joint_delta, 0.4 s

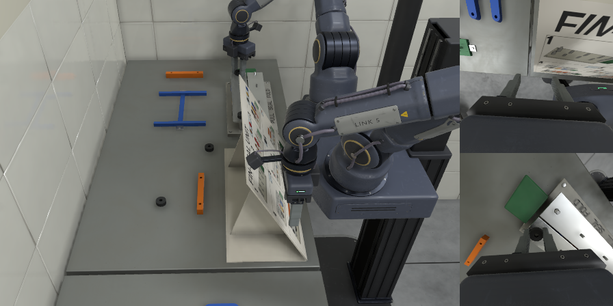R joints 85 34 62 114 -62 56 144, 330 -431 931, 0 0 -100, -72 70 0, 25. L joints -48 -22 -55 132 -42 66 14, 252 326 1044, 0 0 -100, 0 -100 0, 65. Torso joints 581. Base. Camera 405 976 1759, -2 -76 -65, -100 3 0

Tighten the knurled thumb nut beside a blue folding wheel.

R504505508498496507511512 B500500500
